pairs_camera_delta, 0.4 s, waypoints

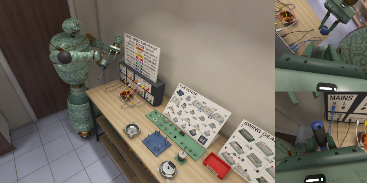R -308 -241 1477, 29 32 90, 85 34 -39, 33. L -264 -338 1524, -35 93 -15, -94 -35 0, 45. Base. Camera 932, 4 -80 -60

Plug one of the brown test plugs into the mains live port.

R: position x=-18 y=+51 z=-91 rotation rx=-9.9 ry=-7.1 rz=+2.1 grip=-32 | L: position x=+18 y=-29 z=+117 rotation rx=+7.5 ry=-11.6 rz=-14.0 grip=-8 | base forward=+0 left=+0 turn_left=+0.0
